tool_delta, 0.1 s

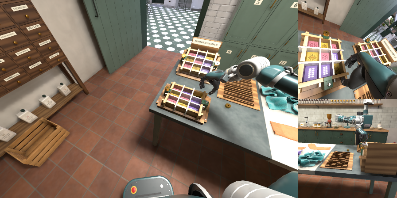R 314 437 419, 0 100 -3, -44 2 90, 41, tips 14 19 124, 23 75 125, 6 74 125, -10 40 66, -22 39 60. Base. Camera 555, 0 78 63, 100 0 0

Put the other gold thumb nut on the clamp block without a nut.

R465473508500499468501t500500500i500500500m500500500l500500500 B500500500
